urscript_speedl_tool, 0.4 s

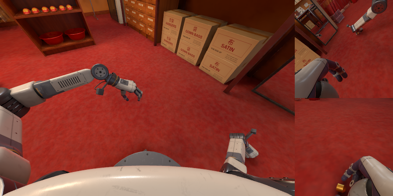R 729 795 163, 48 82 30, 52 1 -85, 19, tips 15 23 125, 15 71 126, 6 43 74, -9 40 66, -21 39 59. L -84 450 356, 14 99 0, -99 14 0, 52, tips 15 -13 124, 23 -80 125, 6 -80 125, -10 -40 66, -21 -39 59. Base. Head 0 51. Camera 812, 0 78 63, 100 0 0

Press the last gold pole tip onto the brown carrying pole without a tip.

speedl(in_tool([-0.003, 0.000, 0.004, 0.00, 0.00, 0.00]), a=5) # right
rq_move(217) # right
set_thumb([0.000, 0.015, 0.000]) # right
set_index([0.000, -0.016, 0.000]) # right
set_middle([0.000, 0.000, 0.000]) # right
set_ring([0.000, 0.000, 0.000]) # right
set_little([0.000, 0.000, 0.000]) # right
speedl(in_tool([0.000, 0.000, 0.000, 0.00, 0.00, 0.00]), a=5) # left
rq_move(117) # left
set_thumb([0.000, 0.000, 0.000]) # left
set_index([0.000, 0.000, 0.000]) # left
set_middle([0.000, 0.000, 0.000]) # left
set_ring([0.000, 0.000, 0.000]) # left
set_little([0.000, 0.000, 0.000]) # left
set_base([0.000, 0.000, 0.000])
set_head([0.00, 0.00])
